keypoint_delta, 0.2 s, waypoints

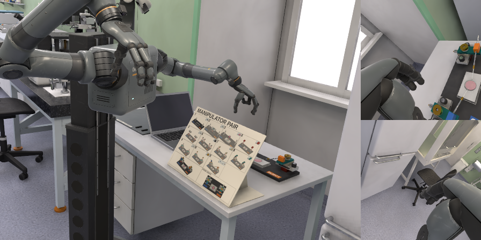R -112 184 903, 0 100 1, 83 0 -56, 96, tips 17 -13 122, 29 106 123, 6 107 125, -18 107 121. L 342 474 1670, -2 100 0, -100 -2 -8, 70, tips 17 -4 124, 27 -89 125, 6 -90 125, -13 -40 66. Base. Camera 715, 2 31 95, 100 -7 0

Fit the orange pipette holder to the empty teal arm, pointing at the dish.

done
